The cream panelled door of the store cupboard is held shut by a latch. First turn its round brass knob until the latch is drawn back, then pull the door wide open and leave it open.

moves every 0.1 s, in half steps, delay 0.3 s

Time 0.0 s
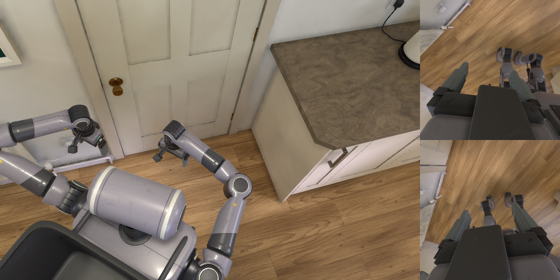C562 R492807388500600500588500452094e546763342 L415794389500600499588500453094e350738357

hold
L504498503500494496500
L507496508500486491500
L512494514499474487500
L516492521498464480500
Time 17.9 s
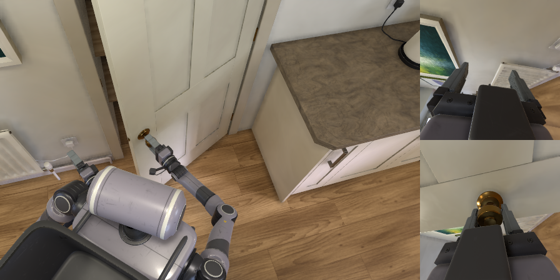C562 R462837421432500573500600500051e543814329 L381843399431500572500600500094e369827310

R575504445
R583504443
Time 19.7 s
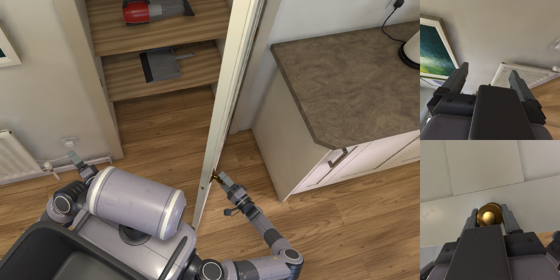C562 R546836380436500577500600500050e593790285 L381843399431500572500600500094e369827310

R610508501499512498500
R612510504499514498500
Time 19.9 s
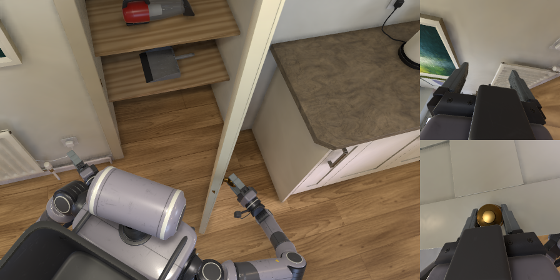C562 R558836379438500578500600500051e594788283 L381843399431500572500600500094e369827310

R612510509500514500500
R611510511500514500500
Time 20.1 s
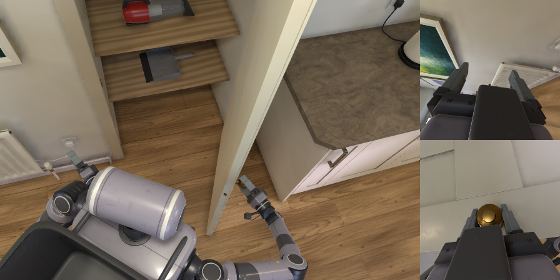C562 R569836378441500580500600500051e594788282 L381843399431500572500600500094e369827310

R604510515500514500500
R597510517500514500500
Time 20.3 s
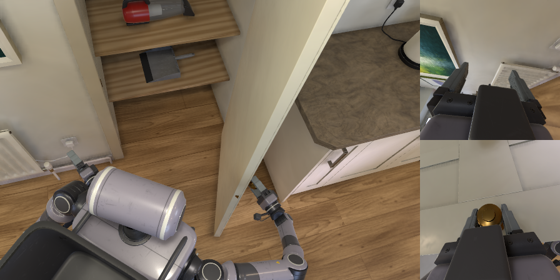C562 R581836378444500583500600500051e594788282 L381843399431500572500600500094e369827310

R580510517500514500500
R565512514500512500500
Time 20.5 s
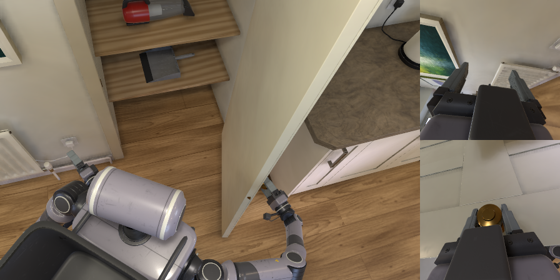C562 R593836379448500585500600500051e593790285 L381843399431500572500600500094e369827310

R545512512500508500500
R531512510500506500500
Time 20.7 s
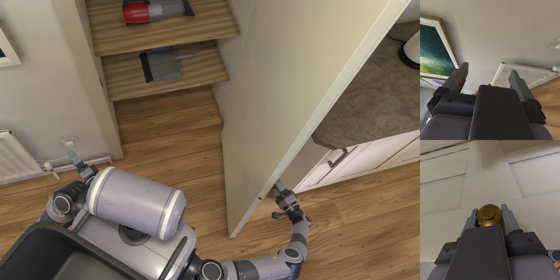C562 R602836380452500588500600500051e592792289 L381843399431500572500600500094e369827310

R517512506
hold
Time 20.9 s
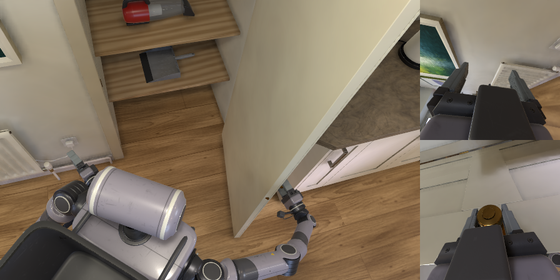C562 R608836381455500589500600500051e590794292 L381843399431500572500600500094e369827310

R498512501500502500500
R496512502
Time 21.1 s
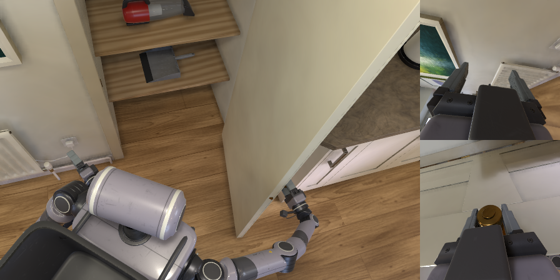C562 R610836382456500590500600500051e589795294 L381843399431500572500600500094e369827310

hold
R501502502500500500500
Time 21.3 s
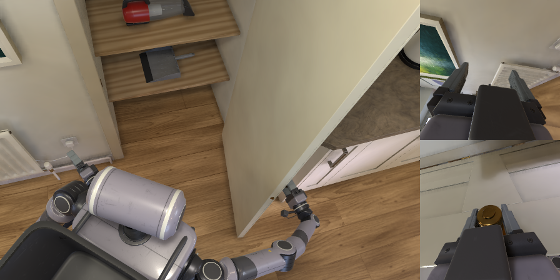C562 R610836382456500590500600500051e589795294 L381843399431500572500600500094e369827310

hold
hold
hold
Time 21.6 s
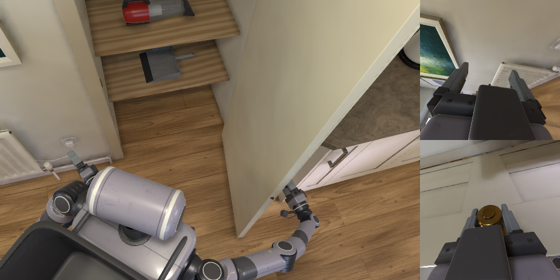C562 R610836382456500590500600500050e590795293 L381843399431500572500600500094e369827310

hold
R500500500
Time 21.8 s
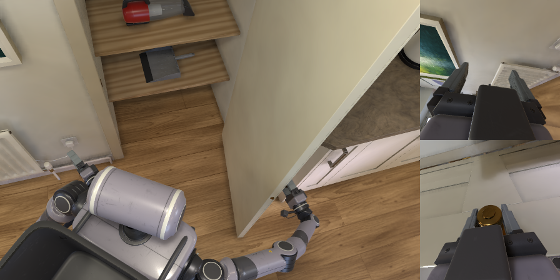C562 R611836382456500590500600500050e589795294 L381843399431500572500600500094e369827310

hold
hold
hold
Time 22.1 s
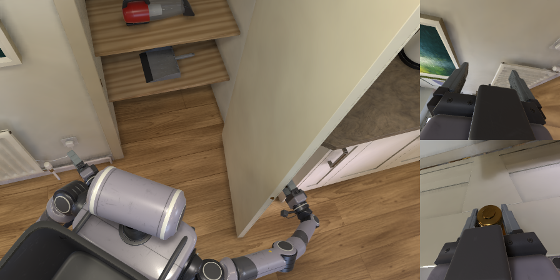C562 R610836382456500590500600500050e590795293 L381843399431500572500600500094e369827310

R500500500500500500540
R500500500500500500540
R500500500500500500540
R500500500500500500540
R500500500500500500540
R500500500500500500520
R502502499
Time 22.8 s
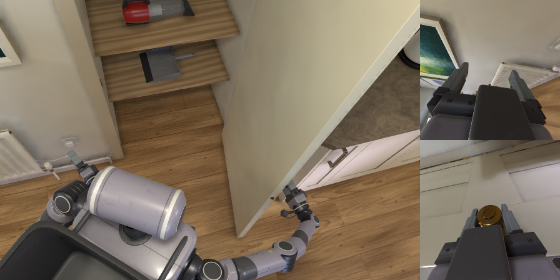C562 R610836382456500590500600500059e590795293 L381843399431500572500600500094e369827310

R508506489
R514508476498502501500
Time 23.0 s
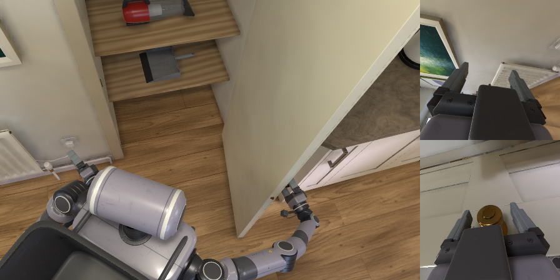C562 R610836382456500590500600500094e590795293 L381843399431500572500600500094e369827310

R523506460498504501500
R530504447500506500500
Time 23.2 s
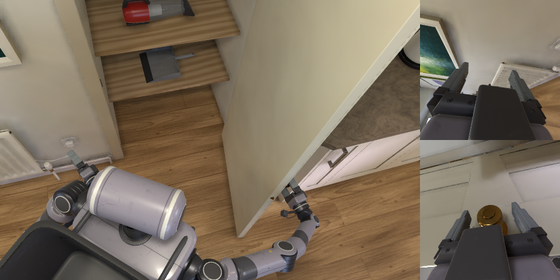C562 R611836382456500590500600500094e589796293 L381843399431500572500600500094e369827310

R535502435500508500500
R538500429500510500500
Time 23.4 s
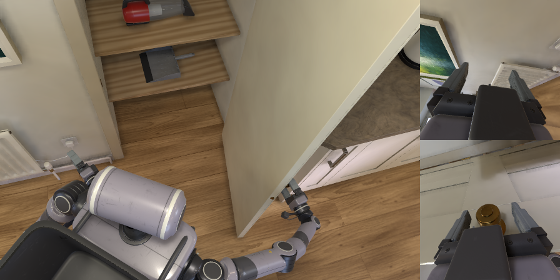C562 R613837378457500590500600500094e590795291 L381843399431500572500600500094e369827310

R538500424500510500500
R535500423500510500500
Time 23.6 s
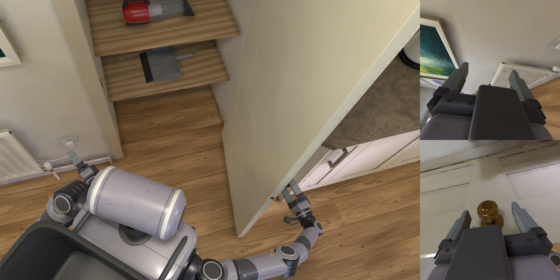C562 R616837372460500591500600500094e592794285 L381843399431500572500600500094e369827310

R529500432
R523500442502504499500
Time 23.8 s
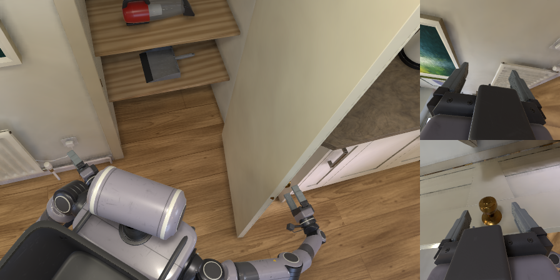C562 R620837364463501593500600500094e593793279 L381843399431500572500600500094e369827310

R516500455
R511500466
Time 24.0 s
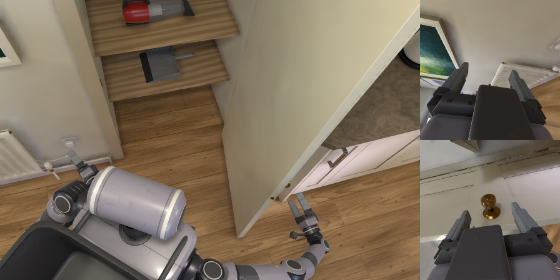C562 R624837356467501594500600499094e594792274 L381843399431500572500600500094e369827310

R505500484
hold
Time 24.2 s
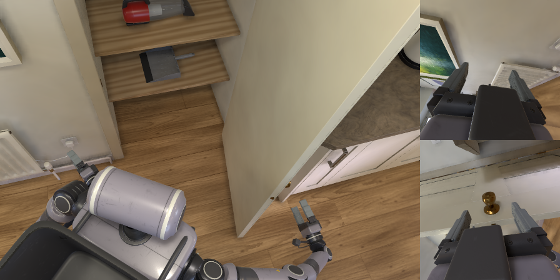C562 R626837350468500595501600500094e594791271 L381843399431500572500600500094e369827310

hold
hold
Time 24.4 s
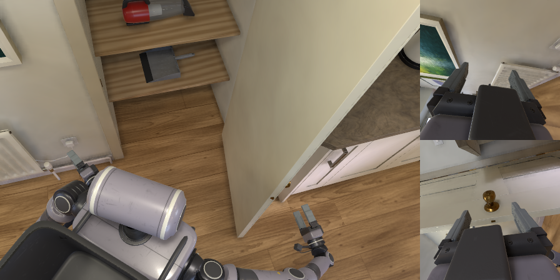C562 R627837347468500595501600500094e594791270 L381843399431500572500600500094e369827310

R500500500
hold
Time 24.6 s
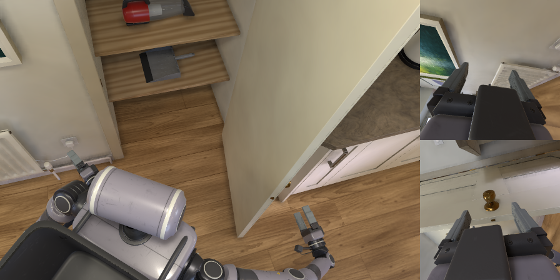C562 R627837347468500595501600500094e594791270 L381843399431500572500600500094e369827310

hold
hold
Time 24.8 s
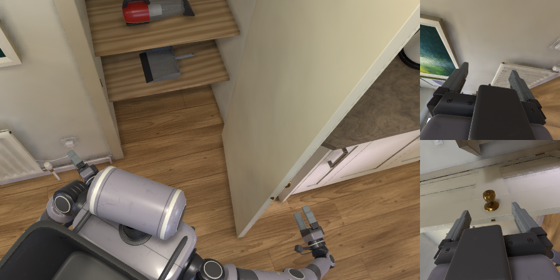C562 R627837347468500595501600500094e594791270 L381843399431500572500600500094e369827310

hold
hold
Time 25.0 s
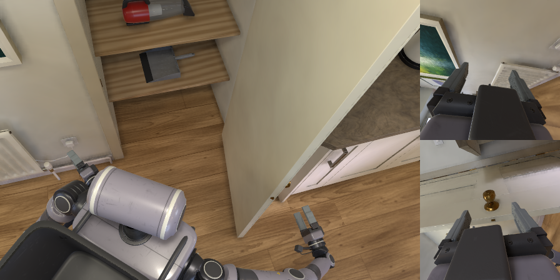C562 R627837347468500595501600500094e594791270 L381843399431500572500600500094e369827310

hold
hold
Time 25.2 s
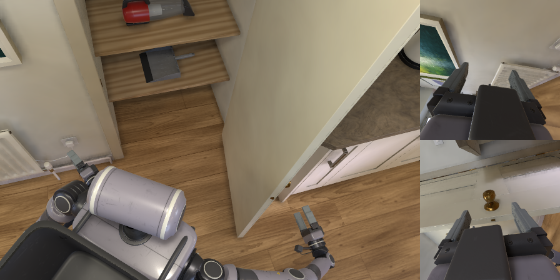C562 R627837347468500595501600500094e594791270 L381843399431500572500600500094e369827310

done
